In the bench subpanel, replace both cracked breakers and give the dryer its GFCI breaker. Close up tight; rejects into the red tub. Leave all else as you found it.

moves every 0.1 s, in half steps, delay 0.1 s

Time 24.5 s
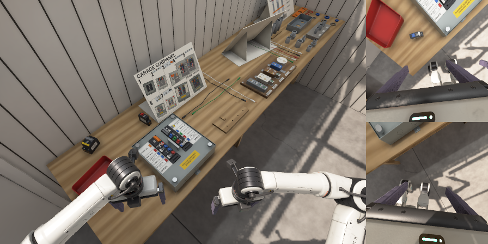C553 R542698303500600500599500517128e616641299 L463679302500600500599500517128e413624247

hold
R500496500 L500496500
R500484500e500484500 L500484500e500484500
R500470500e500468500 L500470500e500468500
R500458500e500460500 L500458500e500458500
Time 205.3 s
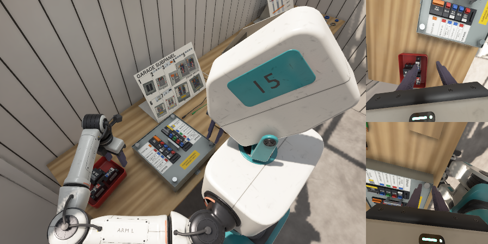C553 R532709385479594472580500440034e612634437 L428694349500600500593500463062e433630274

R495514497
R497514497
R497512497
R498508499
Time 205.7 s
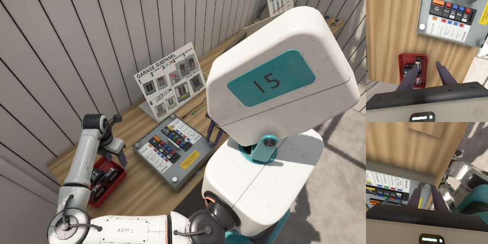C553 R531713384479594472580500440034e610635438 L428694349500600500593500463062e433630274

R498506501502500499500
hold
hold
hold
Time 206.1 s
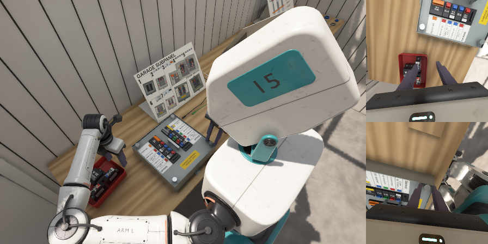C553 R531714384479594473580500440034e609635438 L428694349500600500593500463062e433630274

R500500500500500500497
hold
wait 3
R499500498500500500497
hold
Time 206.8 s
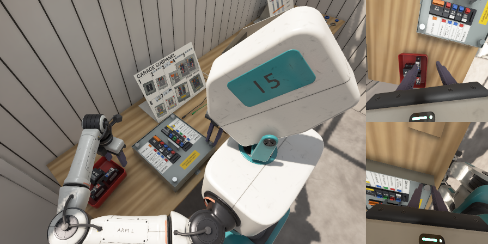C553 R531714384479594473580500440028e609635438 L428694349500600500593500463062e433630274

R500498500500500500497
hold
R500500500500500500497
hold
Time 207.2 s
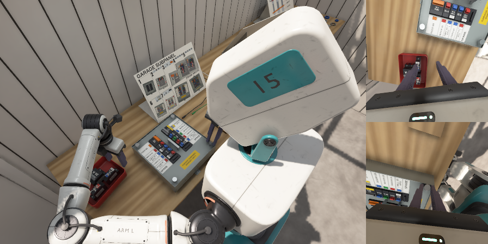C553 R531713384479594473580500440025e609635438 L428694349500600500593500463062e433630274

R500500500500500500497
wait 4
R500500500501500498500
R500500500503500497500
R500500500507500494500
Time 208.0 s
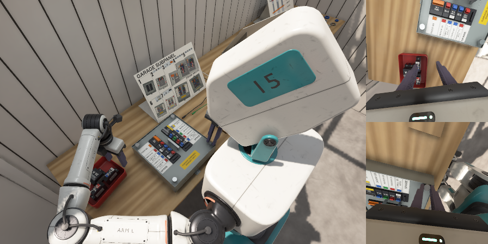C553 R531713384480594474580500440021e608635438 L428694349500600500593500463062e433630274

R500498500512500492500
R498498499516500489500
R498498499515500487500
R498498499517500487500e433472499
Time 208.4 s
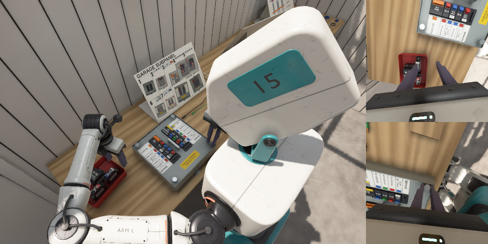C553 R530713383487598483580500440021e600632439 L428694349500600500593500463062e433630274

R499498496518500489500
R499498496518500489500
R498498499517500487500
R498498499517500487500
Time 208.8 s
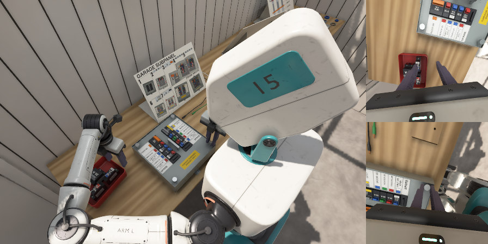C553 R530713383497600496580500440021e585627438 L428694349500600500593500463062e433630274

R499498496517500487500
R499498496517500487500
R498500499517500487500
R498500499517500487500
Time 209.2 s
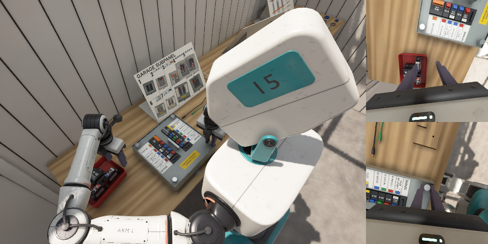C553 R530712383506600508580500440021e570624434 L428694349500600500593500463062e433630274

R499500496518500489500
R499498496518500489500
R499498496517500487500
R498500499516500489500
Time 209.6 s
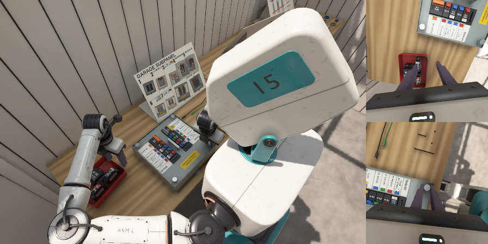C553 R529712382517596522580500440021e556622428 L428694349500600500593500463062e433630274

R499500498514500490500
R499500498508500493500
R499500498505500496500
R500500500
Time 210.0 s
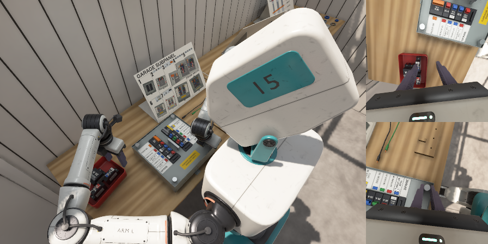C553 R529712382523593530580500440021e547621422 L428694349500600500593500463062e433630274

hold
R500500500500500500500
R500500500
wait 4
R500502500
hold
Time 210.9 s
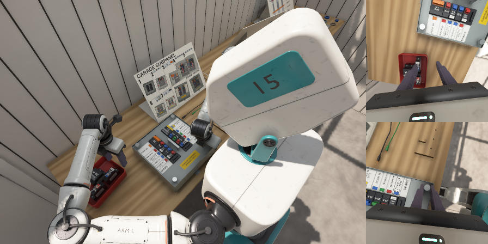C553 R529712382523592531580500440021e547621421 L428694349500600500593500463062e433630274

R500502500
R500502500
R500504500
hold
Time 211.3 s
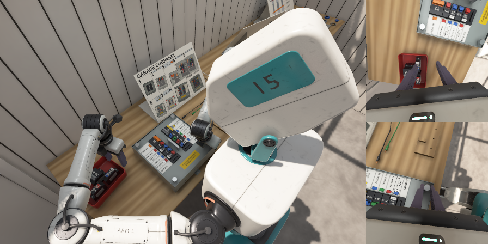C553 R529713382523592531580500440021e546622421 L428694349500600500593500463062e433630274

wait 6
R500500500500500500511 L500500500500500500470
hold
hold
hold
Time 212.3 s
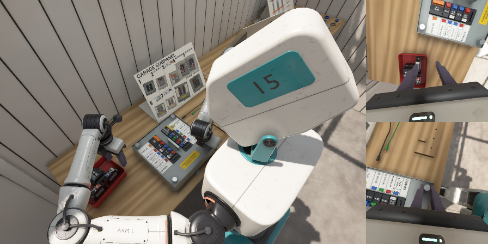C553 R529713382523592531580500440021e546622421 L428694349500600500593500463060e433630274

hold
hold
R500498500 L501502504
R499496498 L505504511500498500500
R497492497 L511510524
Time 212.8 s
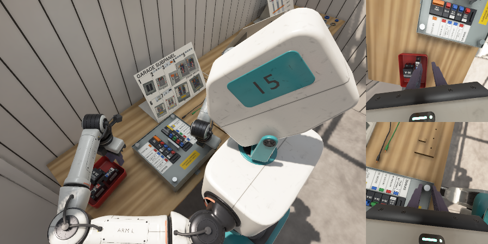C553 R529713382523592531580500440032e546622421 L428694350500600500593500463032e433630275

R497488497497500503500 L515514537
R498488499492500507500 L519518551498498501500e503500553
R500488500488500510500 L524522562e507498558
R498490501482478509500 L528524567500498500500
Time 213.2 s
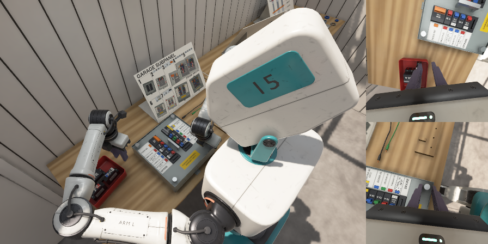C553 R529711381521594528580500440032e549621423 L431697357500600499593500464032e433631283

R499492502476440511500 L528526567
R499494502472412510500e584502545 L527526565
R501496502473404506500 L526526561502498501500
R502496501475404501500 L521526550
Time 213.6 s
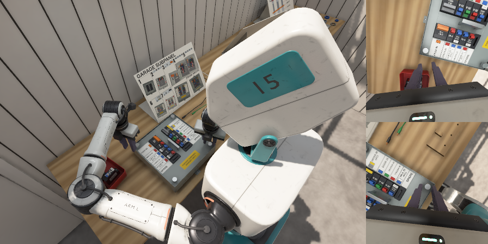C553 R528709381505599516597499475032e563621431 L437702372500600499594499465032e436632297

R504498501480404497500 L515528537500498500500
R502500501486404496500e537514512 L509528524
R502504499493404496500 L503528512502498499500
R502508499497404497500 L501526502
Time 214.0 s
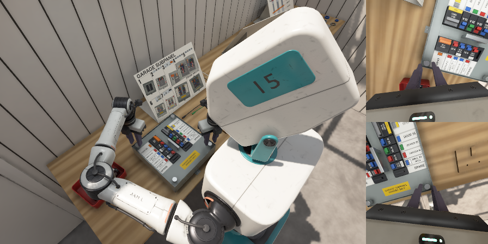C553 R529708382499600502589500546032e577624437 L441708381500600499594500466032e439635306

R500510500499404498500e498504501 L500522500501498502500
R500512500501404498500 L500516500500498500500
R500514500502404499500 L500510500500498500500
R500516500500404500500 L498506501
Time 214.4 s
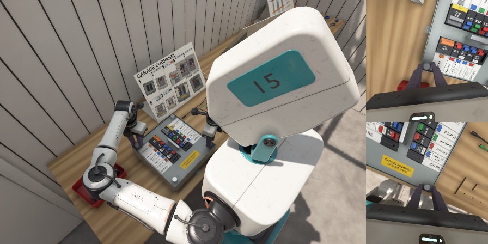C553 R529711381500600500535500594032e577626437 L441713381500600499595500468032e439638307

R502514501500404500500e498504499 L500502500
R502510501500404500500 L500500500
R500506500500402500500
R498504501500426500500
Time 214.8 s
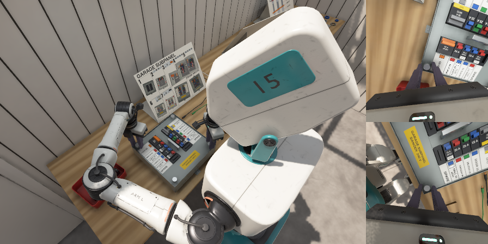C553 R529714382500600500464500593032e576628437 L441714381500600499595500468032e439638307

R498502501500464500500
hold
hold
R500500500500502500484 L500500500500498500484
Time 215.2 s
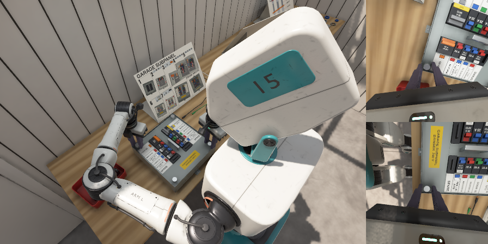C553 R529714382500600500434500575032e576629437 L441714381500600499595500468032e439638307

hold
L500500500500500500500
R500500500
hold
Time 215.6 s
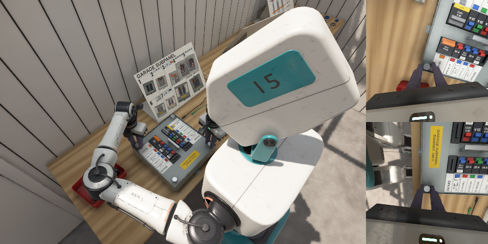C553 R529714382500600500435500576021e576629437 L441714381500600499595500469031e439638307

R500500500500500500494
R500500500500508500500 L500500500500508500500
R500500500500550500500 L500500500500550500494
R500500500501594502500e499494498 L500500500500594500500
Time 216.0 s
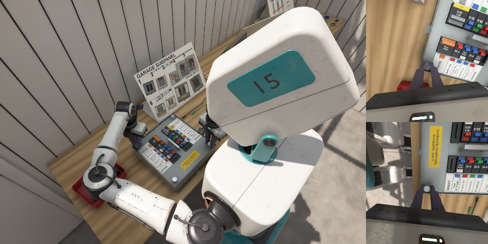C553 R529714382500600500436500577021e576629437 L441714381500600499594500467021e439638307

R500500500501614502500 L500500500499614498500
R500500500500618500500 L500500500499618498500
R500500500500618500500 L500500500500618500500
R500500500500618500500e498498499 L500500500500618500500
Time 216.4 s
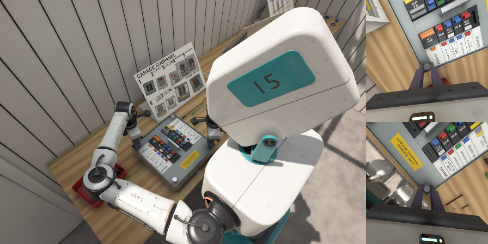C553 R529714382500600500510500599021e576629437 L441714381500600500542500409020e439639306

R500500500500618500500 L500500500499618498500
R500500500500618500500 L500500500500618500500
R500500500500618500500 L500500500500618500500
R500500500500618500500e500500500 L501500502500618500500
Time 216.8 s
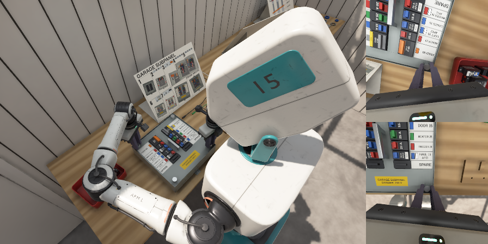C553 R529714382500600500584500554021e576629437 L441714381500600500456500410020e439639306

R500500500500618500500 L501500502500618500500
R500500500500618500500 L501500502500618500500
R500500500501618502500 L501500502500618500500
R500500500501618502500e500500500 L501500502499618498500
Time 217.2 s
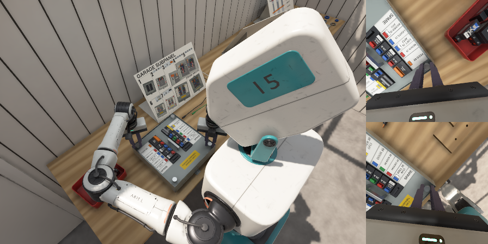C553 R529714382501600500595500468021e576630437 L441714381500600500402500479020e439640306

R500500500500618500500 L501500502499618498500
R500500500500618500500 L501500502500618500500
R500500500501618502500e499500498 L501500502500618500500
R500500500501618502500 L502500501499618498500
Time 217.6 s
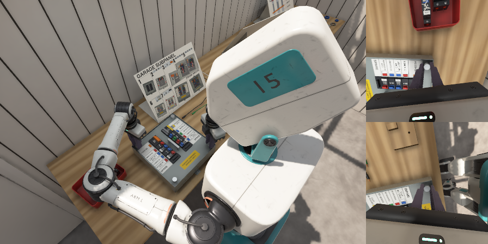C553 R529714382501600500534500406021e576631438 L441714381500600500422500563020e439640306

R500500500500618500500 L502500501499618498500
R500500500500618500500e498502499 L502500501499618498500e499496502
R500500500501618502500 L502500501499618498500
R500502500500618500500 L502500501498618499500
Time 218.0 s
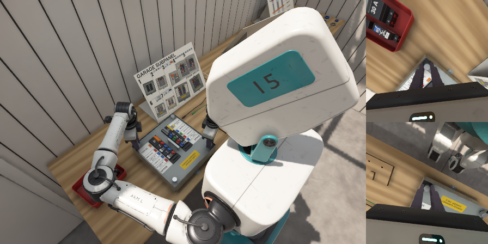C553 R529714382500600500458500409021e577631438 L441714381500600500489500599020e439640306

R500502500500618500500e501502502 L502500499498618501500
R500502500500618500500 L502500499500618500500
R500502500500618500500 L502502499499620498500
R500502500500610500500e500502500 L502502499498610499500
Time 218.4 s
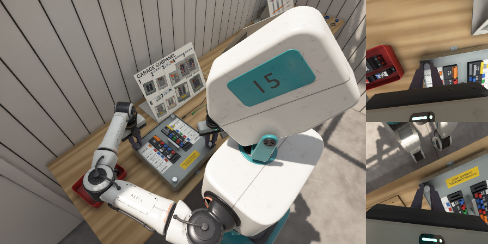C553 R529714382500600500401500487021e577632438 L441714381500600500578500562020e439640306

R500502500500568500500 L502500499500568500500
R500500500500524500500 L502500499500524500500
hold
hold
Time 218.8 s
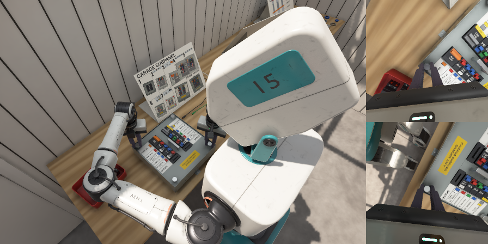C553 R529714382500600500408500539021e577632438 L441714381500600500599500514020e439641306

R500500500500500500510 L502500499500500500510
hold
hold
hold
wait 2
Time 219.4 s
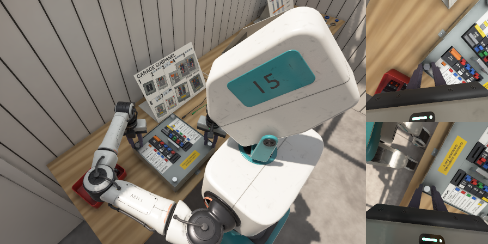C553 R529714382500600500408500539031e577632438 L441714381500600500599500513030e439641306

R500502500500492500500 L498500501500492500500
R500500500500450500500 L498500501500450500500
R500500500500406500500 L500500500500404500500
R500500500500386500500e500494500 L500500500500386500500
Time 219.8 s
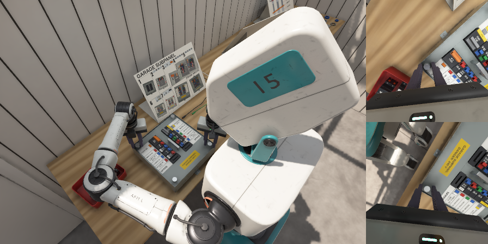C553 R529714382500600500403500524031e577632438 L441714381500600500596500529030e439641306

R500500500500382500500 L500500500500382500500
R500500500500382500500 L500500500500382500500
R502500499500382500500e497494497 L500500500501382502500e502496499
R500500500500382500500 L500500500501382502500
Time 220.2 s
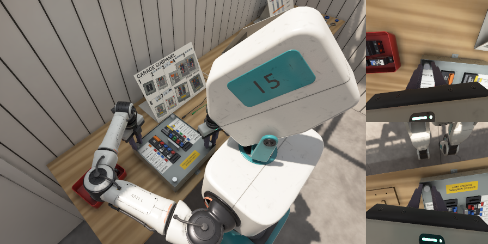C553 R529714381500600500419500441031e576632438 L441714381500600499538501592030e439641306

R500498500500382500500 L500500500502382499500
R500498500500382500500 L500500500502382499500
R500500500500382500500e502494501 L500500500500382500500
R500500500500382500500 L500500500500382500500
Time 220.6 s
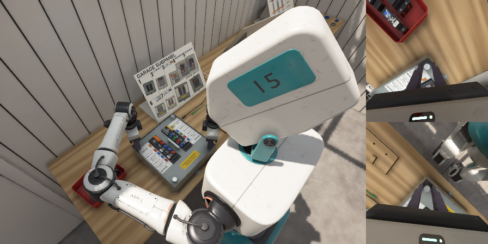C553 R529714381500600500496500400031e576631438 L441714381500600500452500588030e439640306

R500500500500382500500 L500500500501382502500e498490501
R499500498500382500500 L500500500501382502500
R500500500500382500500e499494498 L500498500500382500500
R500500500499382498500 L500500500500382500500
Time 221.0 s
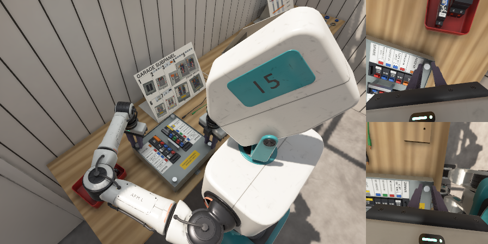C553 R529714381500600500568500427031e576630437 L441714381500600500404500528030e439639306

R500500500499382498500 L500500500500382500500
R502500499500382500500e499494498 L500500500501382502500
R502500499500382500500 L500500500501382502500
R500500500500382500500 L500500500500384500500
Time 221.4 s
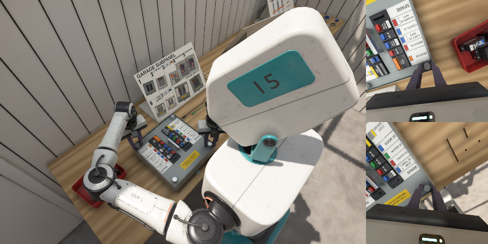C553 R529714381500600500600500507031e576629437 L441714381500600500418500442030e439639306

R500500500500382500500 L500500500500382500500
R500500500500382500500e500494500 L500500500500382500500
R500498500502382499500 L500500500501382502500
R500498500502382499500 L499500498501382502500
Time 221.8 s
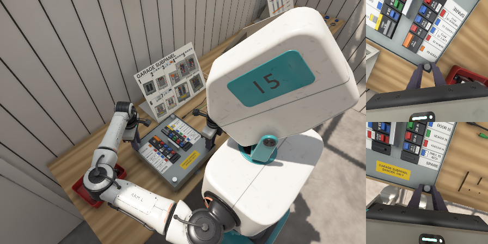C553 R529714381500600500547500588031e577629437 L441714381500600500505500400030e439639306

R500500500500382500500 L500500500500382500500
R500500500499384498500e498496499 L500498500500382500500
R500500500500392500500 L502500499500390500500
R500500500500432500500 L500500500500432500500
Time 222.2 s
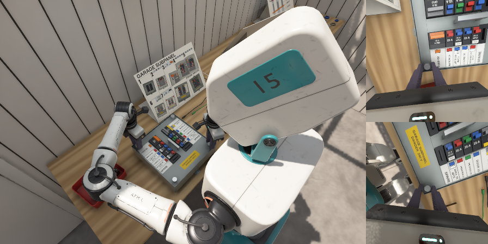C553 R529714381500600500460500592031e576628437 L441714381500600500581500442030e439639306

R500500500500476500500
L500500500500498500500
L500500500500500500500
hold
R500500500500500500486 L500500500500500500486
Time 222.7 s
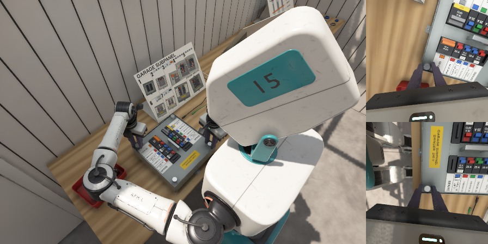C553 R529714381500600500435500576031e576628437 L441714381500600500595500469030e439639306

hold
hold
hold
hold
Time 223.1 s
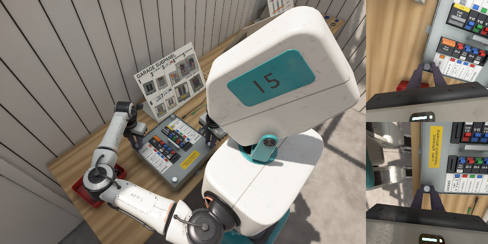C553 R529714382500600500435500576021e576628437 L441714381500600500595500469030e439639306

hold
R501500498500500500494
hold
hold
hold
